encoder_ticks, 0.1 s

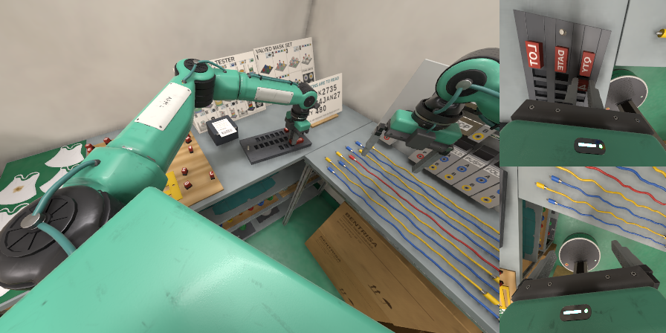R joints 98 37 -85 104 -81 98 -112, 560 -143 232, 0 0 -100, 0 -100 0, 110. L joints 93 24 -108 71 99 -75 7, 712 149 50, -1 0 -100, -62 -78 1, 19. Torso joints 628. Base. Head 29 51. Camera 123 37 564, 55 31 -78, 49 -87 0
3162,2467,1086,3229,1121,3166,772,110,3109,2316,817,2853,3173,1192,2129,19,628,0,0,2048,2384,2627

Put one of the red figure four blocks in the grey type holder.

3162,2467,1086,3229,1121,3166,772,110,3105,2315,816,2852,3170,1196,2129,0,628,0,0,2048,2383,2627
